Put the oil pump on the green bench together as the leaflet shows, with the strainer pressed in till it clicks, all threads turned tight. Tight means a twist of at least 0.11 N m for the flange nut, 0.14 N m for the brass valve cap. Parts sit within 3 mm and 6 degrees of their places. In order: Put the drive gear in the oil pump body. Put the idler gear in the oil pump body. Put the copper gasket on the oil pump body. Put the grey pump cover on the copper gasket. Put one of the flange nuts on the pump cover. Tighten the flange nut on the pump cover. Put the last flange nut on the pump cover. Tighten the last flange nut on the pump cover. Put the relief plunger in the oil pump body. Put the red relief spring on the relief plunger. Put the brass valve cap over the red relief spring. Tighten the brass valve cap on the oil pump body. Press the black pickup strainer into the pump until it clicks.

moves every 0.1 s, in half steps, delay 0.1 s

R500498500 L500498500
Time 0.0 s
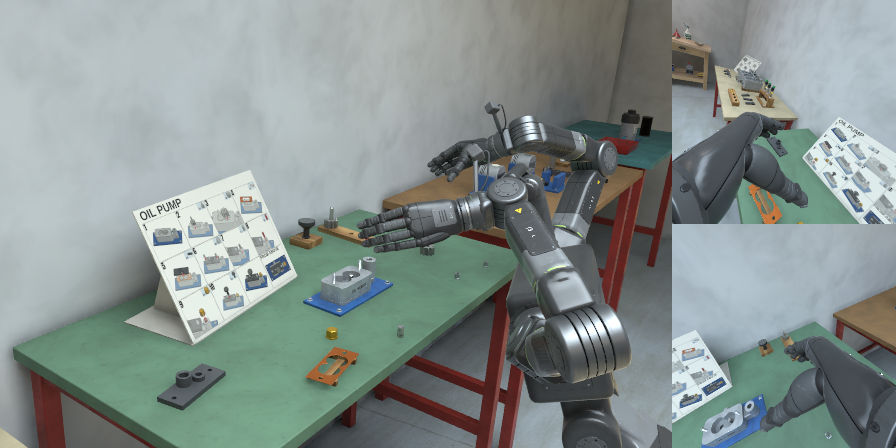C519 R571604659427566482475499597096t515488623i521606624m504606625r487607622l472604602e675597685 L528600541432549554568516571096t515512623i521394624m504394625r487393622l472396602e596613463

Rm500498500
Ri498500500m500481499r500489501l500498501
R502500501i496500500m500456485r500458494l502476507
Ri495500500m502444462r502436467l506446496
Rm502458456r503448447l507438468
Ri498500500m502482468r502476456l504462454
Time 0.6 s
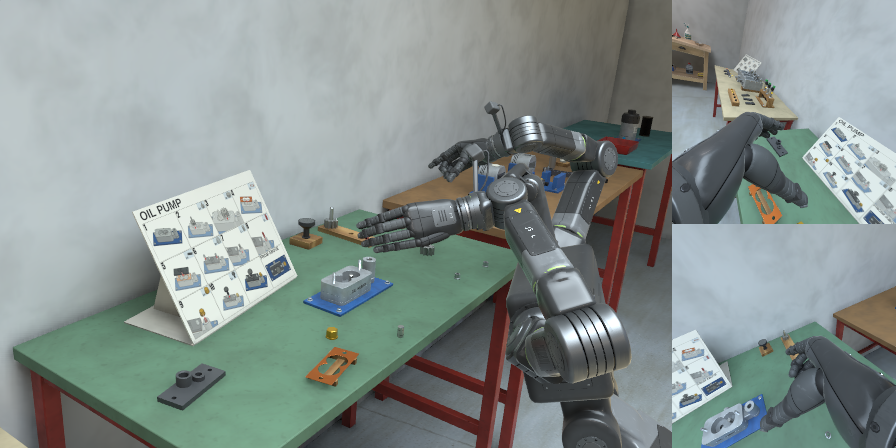C519 R571604659427566482475499597076t515488623i517605624m505553600r488551604l476564606e675597685 L528600541432549554568516571096t515512623i521394624m504394625r487393622l472396602e595613463

Rl502488462
Rm500499494l500500484
Rm500500496r500501495l501500494
Rr500500498l500500498 B505500506
Rm500500498r500500498 B516499520
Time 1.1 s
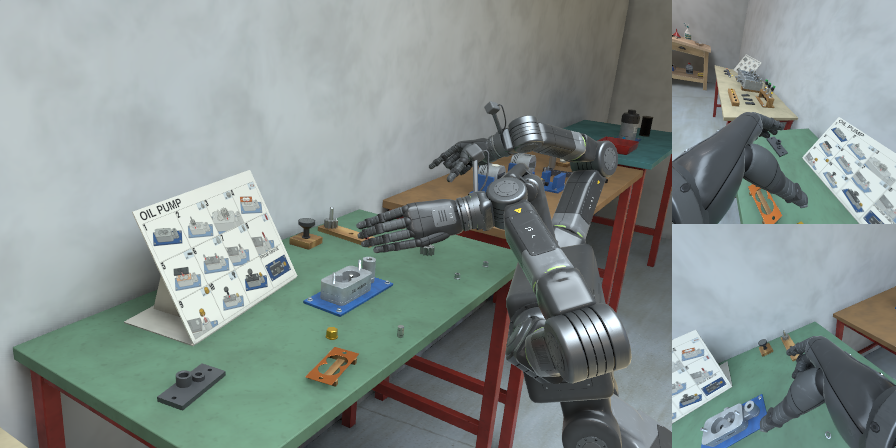C519 R571604659427566482475499597072t515488623i516605624m506544576r490540568l479539560e675597685 L528600541432549554568516571096t515512623i521394624m504394625r487393622l472396602e595613463

Rr500500498 B528498534
Rr500500498 B531498539
B523499528
hold
hold
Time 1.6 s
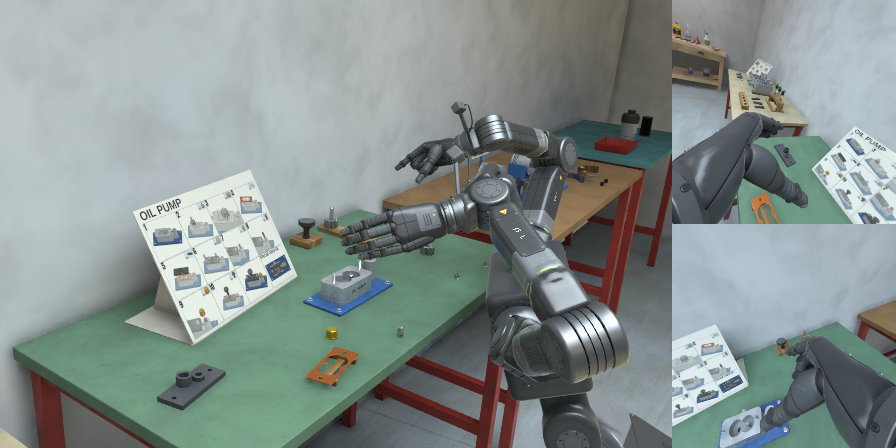C519 R550605656430566474465500594072t515488623i516605624m506544574r490540566l478539560e653597691 L519601534427550547561516578096t515512623i521394624m504394625r487393622l472396602e596613463

hold
hold
hold
hold
hold
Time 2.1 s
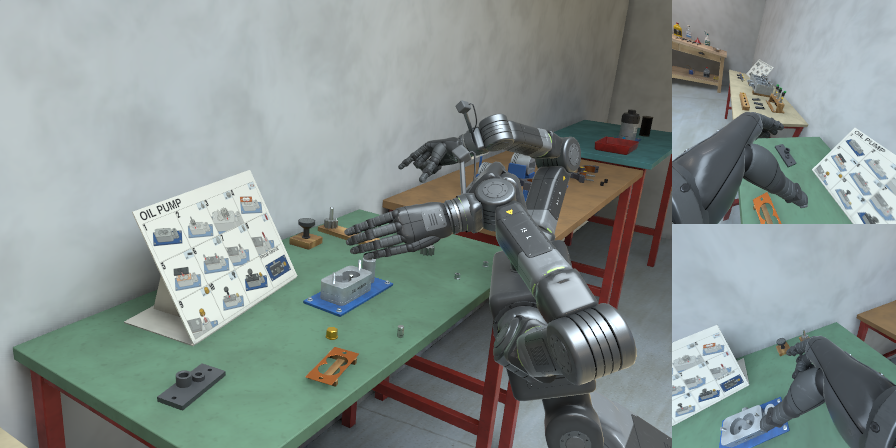C519 R552604655429566474466500594072t515488623i516605624m506544574r490540566l478539560e653597691 L521600533427549547561516578096t515512623i521394624m504394625r487393622l472396602e596613463

hold
hold
hold
R489504522501498498500t500502500i500499500
R477510545502496494500t500507502i500493502
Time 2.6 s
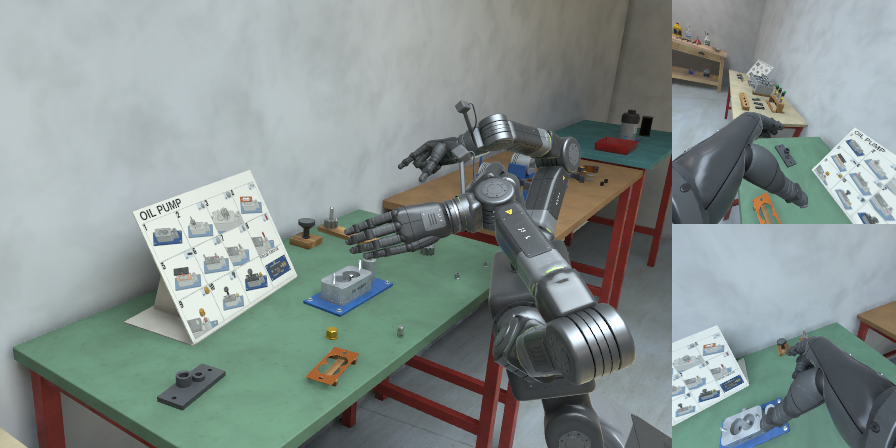C519 R552604655429566474465499594072t515488623i516605624m506544574r490540566l478539560e653597691 L521600533427549547561516578096t515512623i521394624m504394625r487393622l472396602e596613463

R462518571503494492500t500512501i500489501
R453524587504494491500t500515501i500485501
R449528596504494491500i499488500
R450532597505494489500t500510500i500488500
R450536594505494489500t500511500i500488500
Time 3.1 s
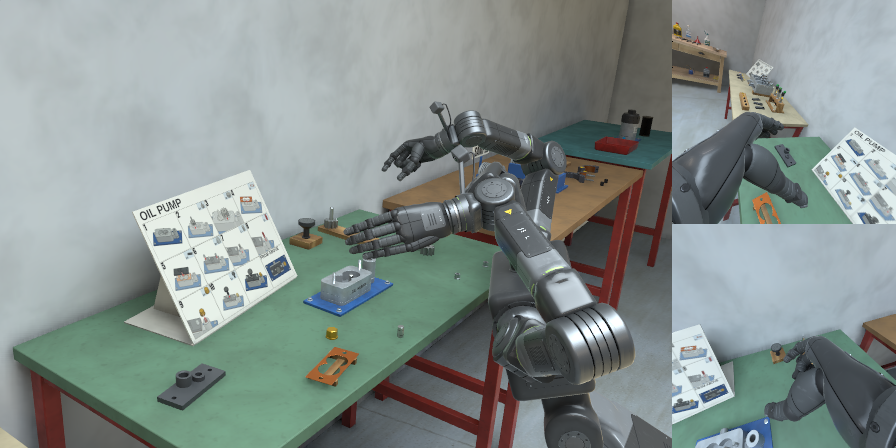C519 R541610676436572473460500592046t515504625i515588625m506544574r490540566l478539560e647604701 L521600533427549547561516578096t515512623i521394624m504394625r487393622l472396602e596613463

R452538591504494491500t500512500i500488500
R453540590504494491500t500510500i500488500
R452542591506494492500t500509500i500490500
R453544590506494492500t500509500i500495500
R452546588506494492500t500502499i500495499
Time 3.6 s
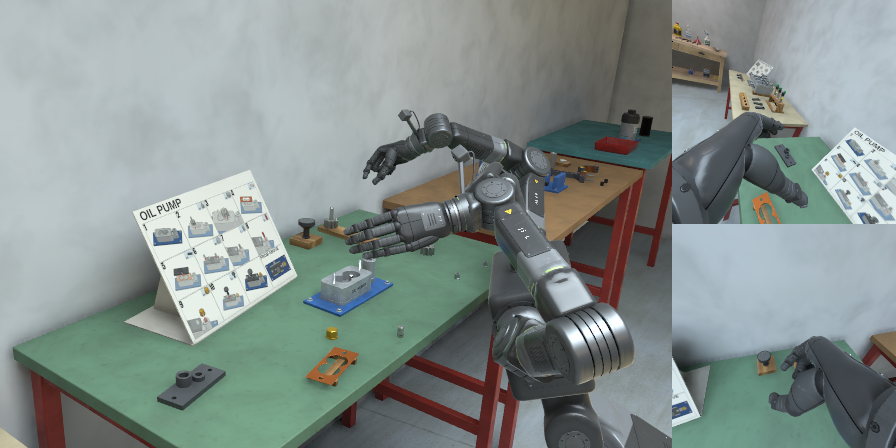C519 R529621700445579472454500589022t515520625i515570626m506543574r490540566l478539560e640611708 L521600533427549547561516578096t515512623i521394624m504394625r487393622l472396602e596613463

R453548587506494492500t501516496i502481495m500500498r500501498l501501498
R454548585506494492500t500503500i500498500m500500501r500501500l501500500
R455548584506496492500t501513497i501490497m500500499r500500499l501500499
R458550580505496493500t499495501i498509502m500500501r500500501l500500501
R460550577505496493500
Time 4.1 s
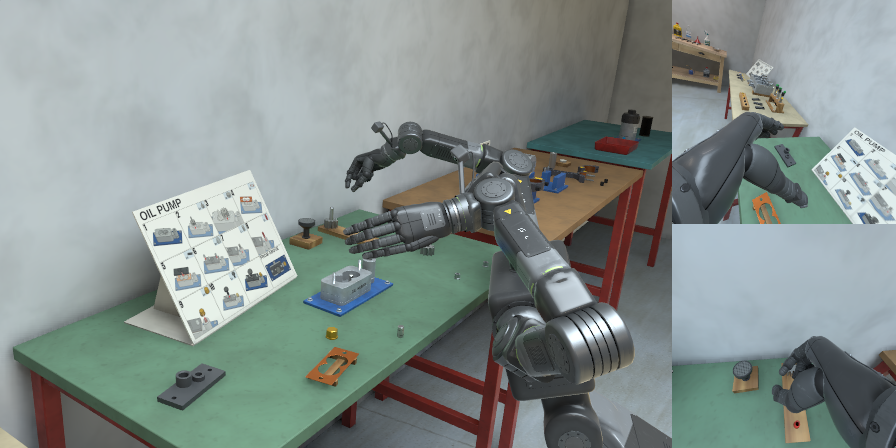C519 R517635723454585473449500586004t516532623i516560623m506543574r490540565l479539559e630614712 L521600533427549547561516578096t515512623i521394624m504394625r487393622l472396602e596613463

R459550574503496495500t499493502
R460550570505496496500
R465548563505496496500
R474536547
R482522532501500498500
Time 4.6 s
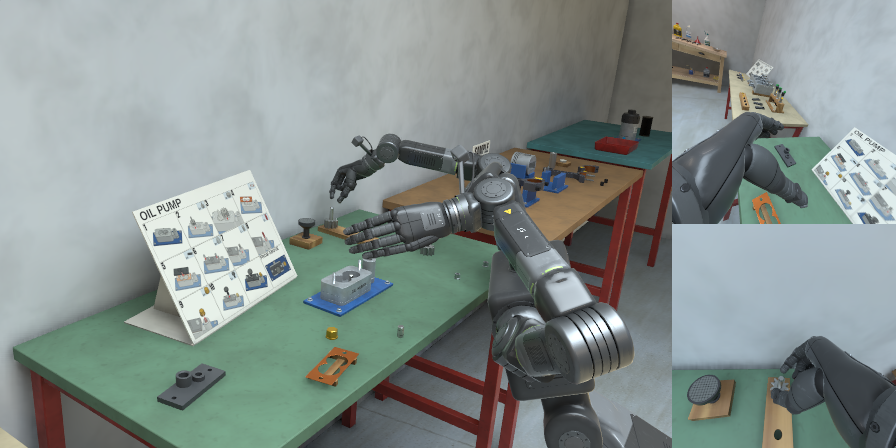C519 R507649742460588474446500584015t515525624i515567625m506544574r490540566l479539559e617618713 L521600533427549547561516578096t515512623i521394624m504394625r487393622l472396602e596613463

R491510516
hold
hold
hold
hold
hold
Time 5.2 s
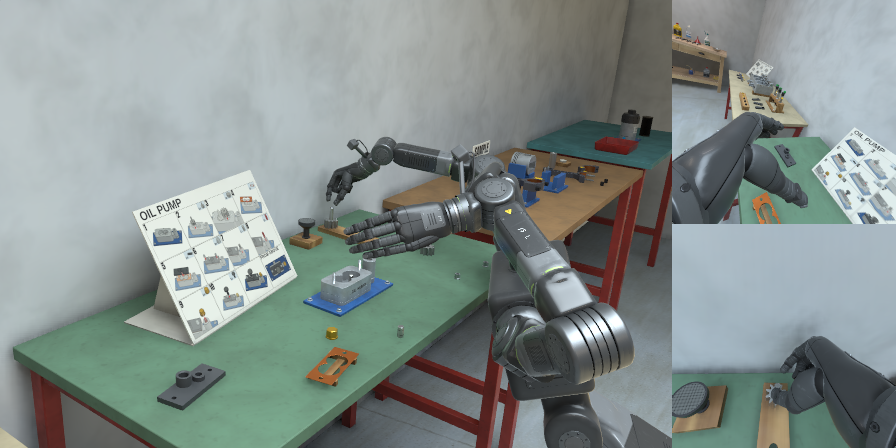C519 R505652745461588474446500584015t515525624i515567625m506544574r490540566l479539559e613619713 L521600533427549547561516578096t515512623i521394624m504394625r487393622l472396602e596613463

R502494497
hold
R502494497
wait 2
R503510500500498500500
R504524498
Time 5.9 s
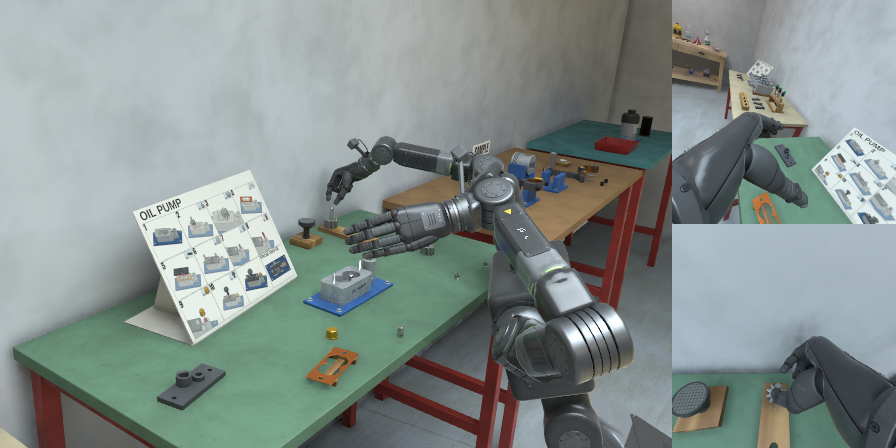C519 R505651745461588474446500584015t515525624i515567625m506544574r490540566l479539559e613619713 L521600533427549547561516578096t515512623i521394624m504394625r487393622l472396602e596613463

R504532498
R503528500502500501500
R503526500
R503522500
R502512497
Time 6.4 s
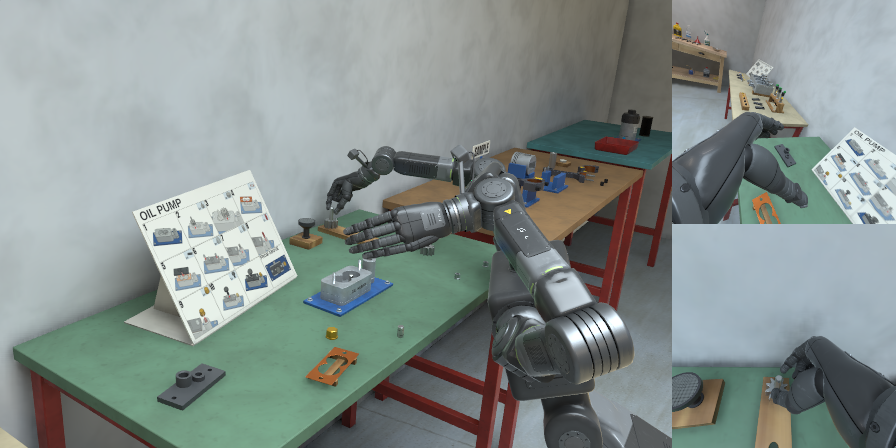C519 R505660745461588475445500584015t515525624i515567625m506544574r490540566l479539559e614622715 L521600533427549547561516578096t515512623i521394624m504394625r487393622l472396602e596613463

hold
hold
hold
Rt500504500i500498500
Rt500506500i500496500
Rt500506500
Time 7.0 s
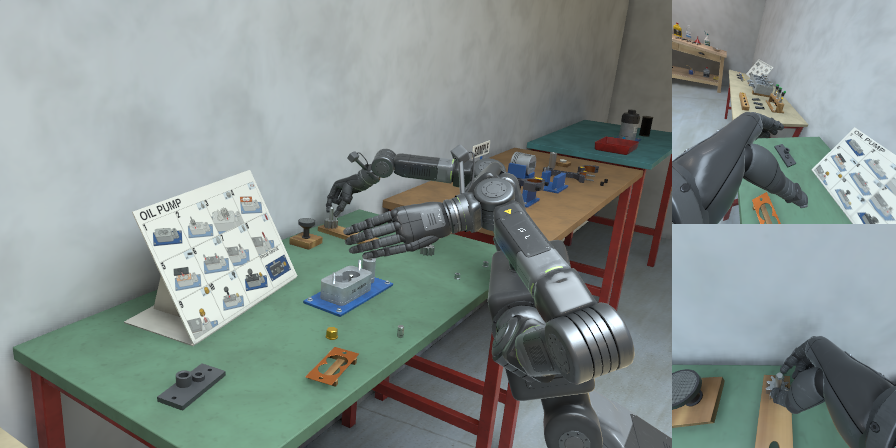C519 R505661745461588475445500584013t515527624i515566625m506544574r490540566l479539559e615622715 L521600533427549547561516578096t515512623i521394624m504394625r487393622l472396602e596613463

R501496498500498500500t500505500i500496500
Rt500505500i500496500
R503496500500500500500t500504500i500496500
Rt500505500i500496500
Rt500499500i500496500
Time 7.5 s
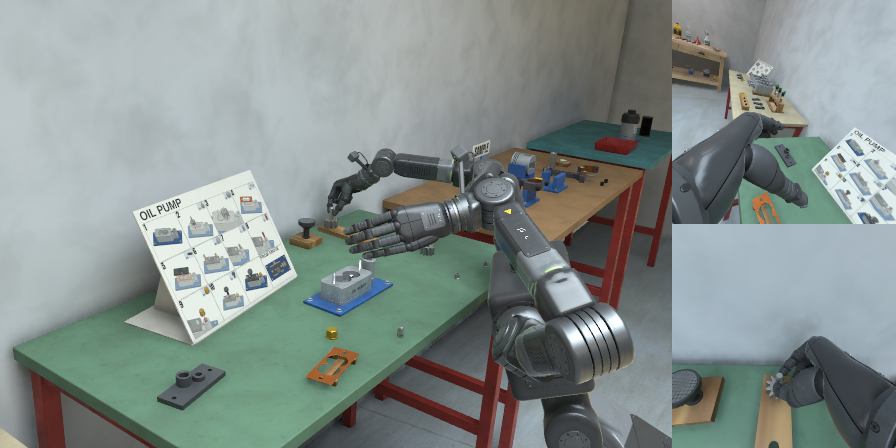C519 R506660745461588474445500583003t515534625i516560625m506543574r490540566l479539559e615622715 L521600533427549547561516578096t515512623i521394624m504394625r487393622l472396602e596613463

R501498498i501495500
Rt500504499i500498499
Rt501511497i501493497m500500498r500500498l500500499
Rm500500497r500500497l501500497
Ri501493498
Rm500500497r500500497l501501497
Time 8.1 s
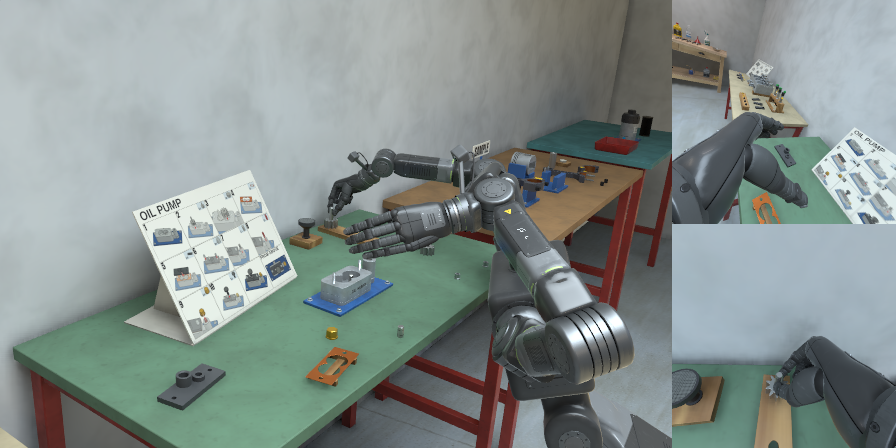C519 R506661745461588474445500583000t515536624i516558625m506544572r490540564l479539558e615622715 L521600533427549547561516578096t515512623i521394624m504394625r487393622l472396602e596613463

R501492498i501492497m500500497r500500497l501500498
R501476498m500500497l500500498
R500456493t501510497i501491497m500500497r500500497l500500498
R503444468502498501500t502512497i502490497m500500497l500500498
R505442437500494500500t502513496i502489496m500500497r500501497l500501498
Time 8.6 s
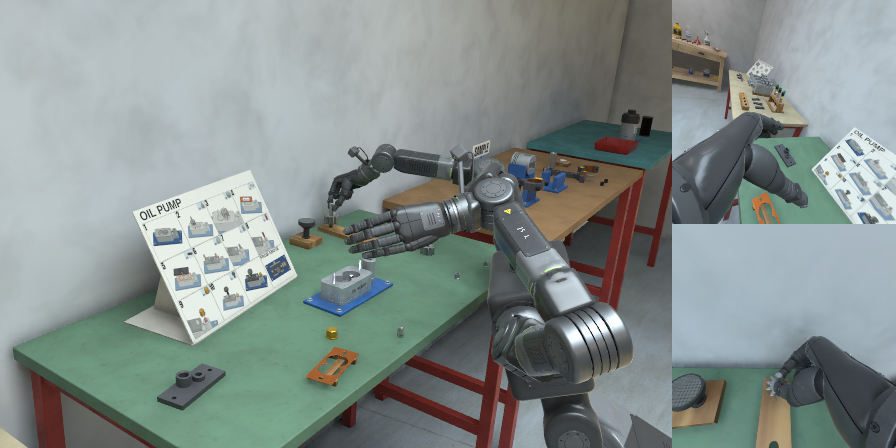C519 R505656744461588474445500583000t514536624i516557625m506544568r490540560l479540554e614621715 L521600533427549547561516578096t515512623i521394624m504394625r487393622l472396602e596613463

R508448413500492500500t502514495i502487495m500500497l500501498
R508460400500490500500t501512495i501490496m500500497r500501498
R508470395501490498500t500497501i499504502m500500509r500499508l500499507
R507470394500490500500t500499502i500502502
R507472394498490499500t500500502i500500502
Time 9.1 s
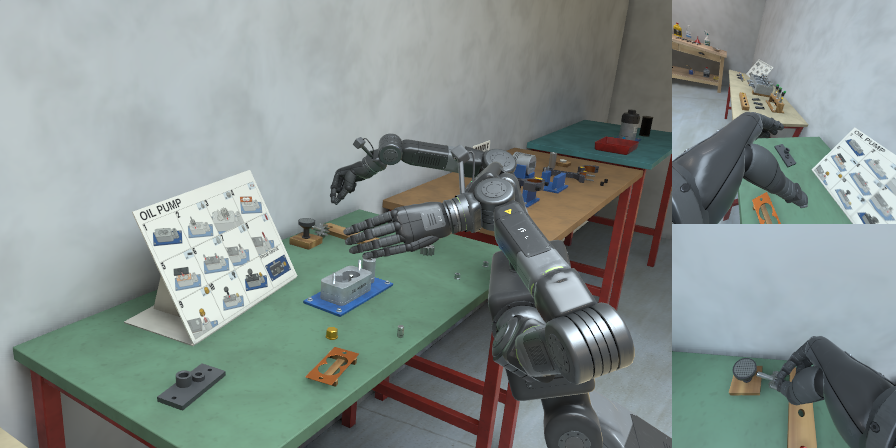C519 R507645720463589472439499579000t515541623i516554625m506543569r490540562l478540556e619614712 L521600533427549547561516578096t515512623i521394624m504394625r487393622l472396602e596613463

R508476393498490499500t500503501i500497501
R509478391500488500500t500503499
R507484407500490500500t501510496i502490496m500500498r500501499l501500499
R504490449t501514495i502486495m500500497r500500497l501500497
Rt501508498i501494498m500500497
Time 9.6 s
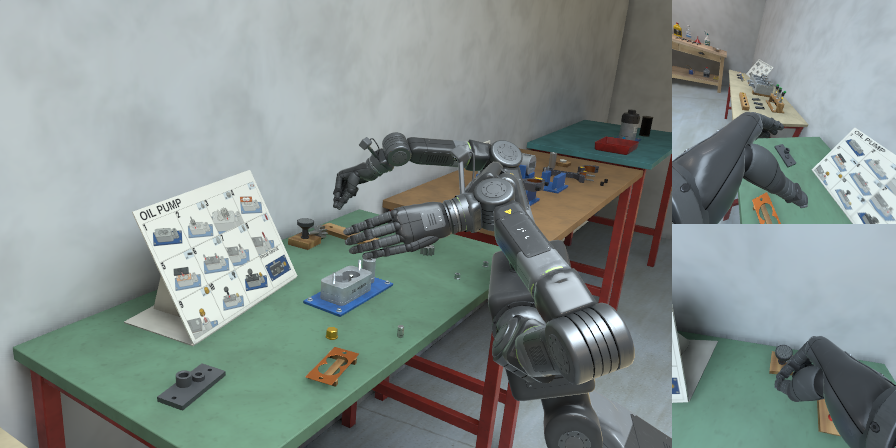C519 R509640695465588469432499574000t515541624i517551625m506544573r490540565l479539559e620607707 L521600533427549547561516578096t515512623i521394624m504394625r487393622l472396602e596613463

Rt500502500i500501500m500500497r500500497
R502498501500500500500t501502499m500500499r500501499
Rm500499501r500501501l500500501
Rm500499503r500500502l500500502
Rm500500503r500500503
